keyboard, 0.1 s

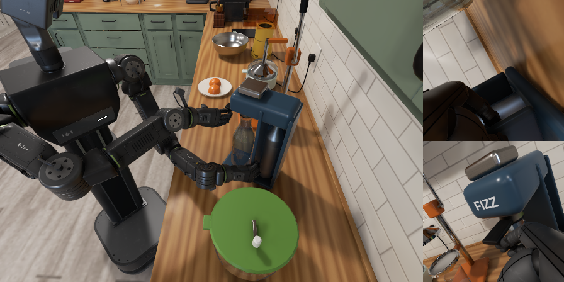R 13 502 648, 26 40 88, 96 2 -29, 81, tips 13 -10 103, 13 88 104, 3 90 105, -11 90 102, -24 88 86. L 147 693 535, 53 29 80, -84 2 55, 5, tips 13 -29 104, 18 -46 106, 8 -47 105, -10 -48 102, -22 -48 92. Camera 764, -1 72 70, 100 1 0

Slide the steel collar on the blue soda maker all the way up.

R> index 1 1 -1 L> x5 middle 0 1 -1
